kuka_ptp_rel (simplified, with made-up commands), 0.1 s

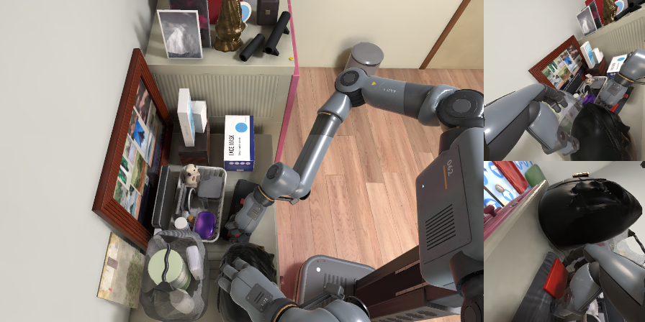R joints 56 44 -82 105 22 -31 11, 573 46 1128, 53 0 -85, 14 99 9, 43, tips 16 6 123, 27 87 125, 6 43 75, -13 41 66. L joints -2 87 12 138 81 -54 28, 494 235 1360, 11 -18 -98, -89 41 -18, 62, tips 17 -8 124, 27 -86 125, 6 -87 125, -16 -86 121. Torso joints 925. Camera 494 361 2058, 10 -50 -86, -97 -22 2

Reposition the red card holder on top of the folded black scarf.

R: PTP_REL {A1 -0.06, A2 0.03, A3 0.04, A4 -0.02, A5 -0.13, A6 0.10, A7 -0.03}
R: GRIP(49.8)
R: SET_thumb({thumb_x 0.3, thumb_y -2.3, thumb_z 0.0})
R: SET_index({index_x 0.0, index_y 2.0, index_z 0.0})
